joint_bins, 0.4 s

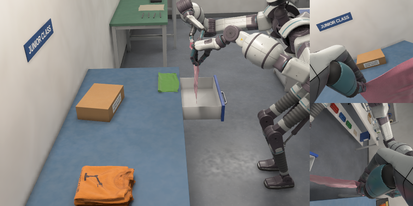R joints 105 21 -49 95 110 -89 -87, 671 112 1153, 28 50 -82, -87 49 0, 0, tips 20 50 154, 25 65 155, 6 60 154. L joints 103 83 -53 124 74 -59 49, 671 352 1151, 25 -26 -93, -97 0 -26, 0, tips 19 -47 154, 26 -62 155, 5 -60 154. Torso joints 394. Base. Camera 835 2038 1892, 4 -86 -51, -100 -2 -4

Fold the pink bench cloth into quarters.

119 129 125 130 122 132 122 0 128 128 128 128 128 128 128 128 128 120 129 125 127 126 134 127 0 128 128 128 128 128 128 128 128 128 128 128 128 128
